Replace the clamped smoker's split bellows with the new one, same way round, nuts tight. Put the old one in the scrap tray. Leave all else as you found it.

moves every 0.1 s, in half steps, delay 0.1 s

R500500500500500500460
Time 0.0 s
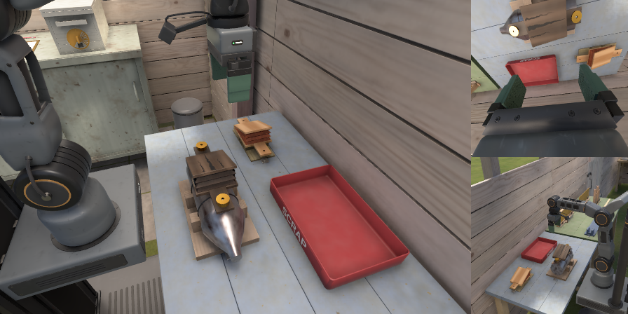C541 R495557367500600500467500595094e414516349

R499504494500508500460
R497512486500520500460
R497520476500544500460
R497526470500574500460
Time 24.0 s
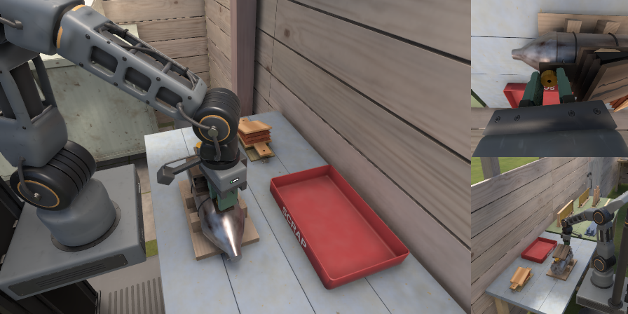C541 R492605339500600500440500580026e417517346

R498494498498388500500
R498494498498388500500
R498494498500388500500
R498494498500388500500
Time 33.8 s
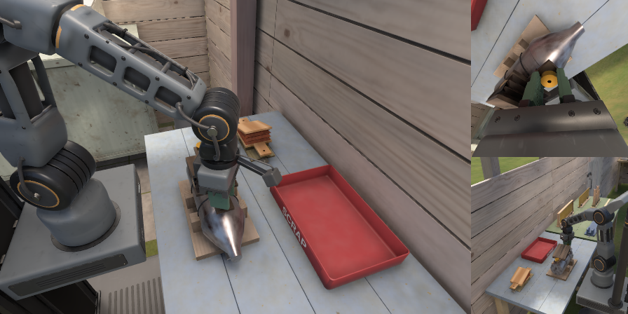C541 R492604338500600500475500403030e416516346

R498502500500506500500
R498504500500530500500
R498502500500560500500
R500502500500586500500
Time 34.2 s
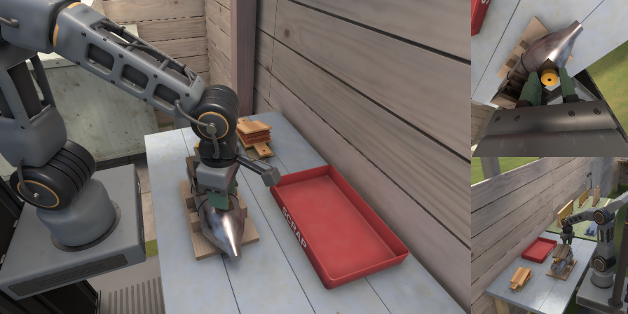C541 R491604338500600500460500408033e416516346

R500500500500604500500
R500500500500612500500
R500500500500612500500
R500502500502612500500
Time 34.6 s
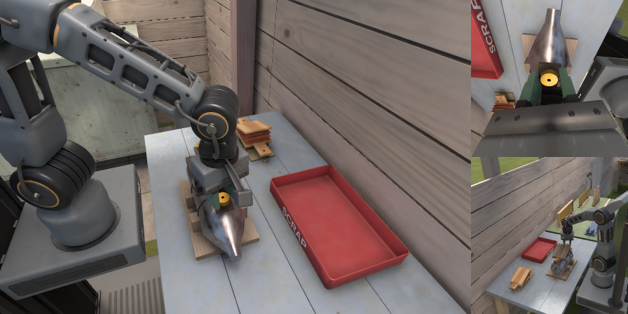C541 R491604338500600500408500461033e416516346

R500502500502612500500
R500500500500614500500
R500500500500612500500
R500500500500610500500
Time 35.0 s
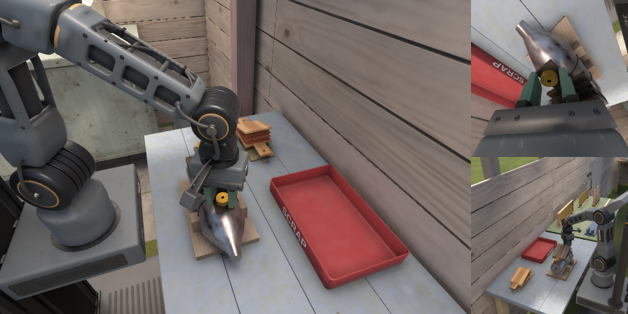C541 R491604338500600500406500533033e416516346

R500500500500610500500
R500500500500614500500
R500500500500612500500
R500500500502614500500
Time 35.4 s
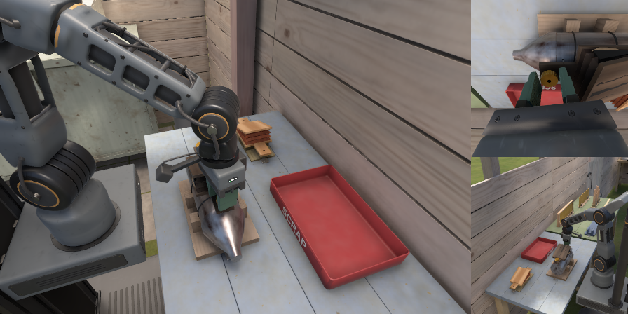C541 R491604338500600500460500592033e416516346

R500500500502612500500
R500500500500612500500
R500502500500612500500
R500502500500612500500
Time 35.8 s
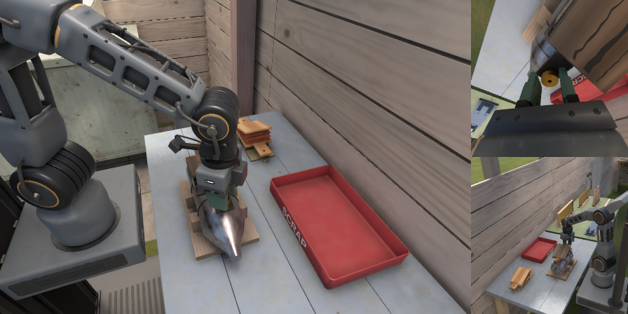C541 R491604338500600500542500591033e416516346

R500500500500612500500
R500500500500612500500
R500500500500612500500
R500500500500612500500
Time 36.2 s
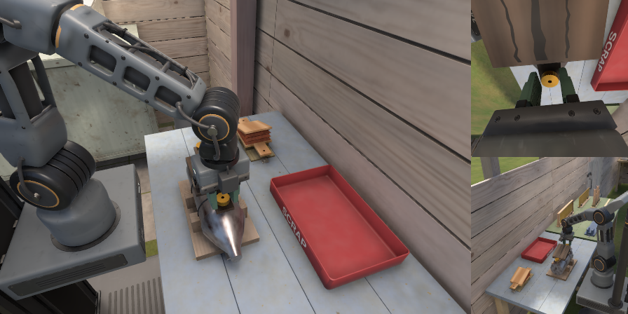C541 R491605338500600500595500531033e416517346

R500500500500614500500
R500500500500614498500
R500500500500612498500
R500498500500612500500
